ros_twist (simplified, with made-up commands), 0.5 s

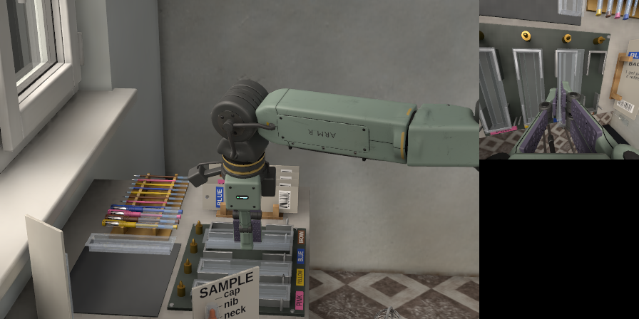R 617 277 44, 4 -25 -97, 20 -95 25, 5. Base. Camera 314 1298 633, 27 -88 -39, -96 -30 0

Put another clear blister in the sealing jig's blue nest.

twist: {linear: {x: 0.000, y: 0.003, z: -0.009}, angular: {x: 0.00, y: 0.00, z: 0.00}}
gripper: {position: 0.002}
cmd_vel: {linear: {x: 0.000, y: 0.000}, angular: {z: 0.000}}
